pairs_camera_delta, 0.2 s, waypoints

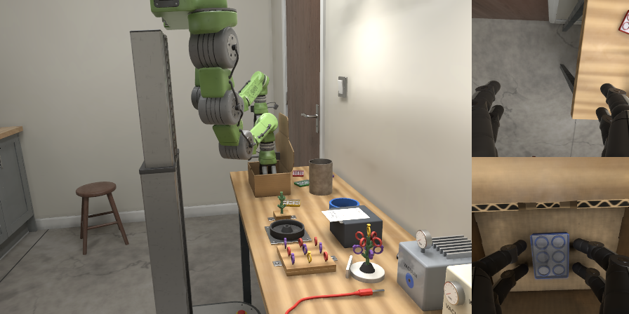R 134 113 1569, 5 97 25, -9 -25 97, 60, tips 18 -38 146, 18 38 146, -18 39 146, -18 -40 146. L 127 -126 1893, 5 97 24, 10 24 -97, 126, tips 18 74 147, 18 -74 147, -18 -74 147, -18 74 147. Base. Camera 1315, -5 -97 -24

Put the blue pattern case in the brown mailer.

R: position x=+0 y=-5 z=-1 grip=+1 thumb thumb_x=+0 thumb_y=+0 thumb_z=+0 index index_x=+0 index_y=+1 index_z=+0 middle middle_x=+0 middle_y=+1 middle_z=+0 ring ring_x=+0 ring_y=-2 ring_z=+0 | L: position x=+0 y=+0 z=+0 rotation rx=+0.1 ry=+0.0 rz=-0.1 | base forward=+0 left=+0 turn_left=+0.0
